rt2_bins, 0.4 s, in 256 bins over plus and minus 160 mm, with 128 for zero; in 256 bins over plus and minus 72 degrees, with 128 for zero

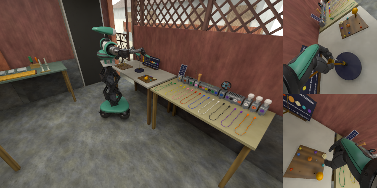R 500 -316 1071, 0 0 -100, 100 2 0, 20, tips 15 22 125, 15 72 125, 6 43 74, -10 40 66, -22 39 60. L 519 78 1001, 5 -2 -100, -52 85 -4, 14, tips 15 -33 124, 24 -59 124, 5 -63 125, -10 -43 56, -22 -42 50. Base. Camera -320 -1976 1659, 34 78 -53, 92 -40 -1

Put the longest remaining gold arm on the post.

0 128 128 128 128 128 128 202 128 128 128 128 128 128 128 128 128 128 128 128 128 128 128 137 122 120 128 129 129 255 128 131 130 128 127 129 128 127 128 128 128 128 128 128 128 128 128 128
